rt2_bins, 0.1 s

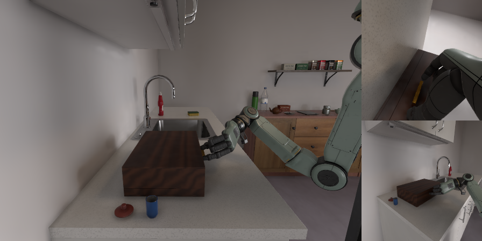R 555 -93 68, 91 2 -42, -2 100 0, 48, tips 20 10 149, 20 102 150, 8 52 89, -13 49 80. Base. Camera 628 582 354, 3 -97 -23, -100 -3 0

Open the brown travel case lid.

0 128 128 128 128 128 128 148 128 128 128 128 128 128 128 128 128 128 128 128 128 128 128
